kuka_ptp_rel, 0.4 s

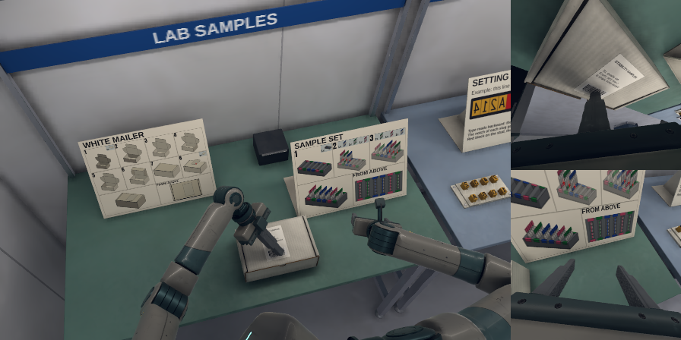R joints 20 67 -48 126 18 -76 -97, 540 -458 135, 58 -28 -76, -42 -91 0, 90. L joints 43 -2 -45 69 69 -97 100, 523 -149 100, -42 -49 -76, 76 -65 0, 0. Torso joints 903. Base. Camera 13 33 1292, 57 -13 -81, -24 -97 -2

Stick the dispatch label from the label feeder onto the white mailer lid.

R: PTP_REL {A1 -0.05, A2 0.06, A3 0.01, A4 0.22, A5 -0.08, A6 -0.15, A7 0.10}
L: PTP_REL {A1 -0.34, A2 1.85, A3 1.12, A4 6.81, A5 1.29, A6 -3.15, A7 4.42}
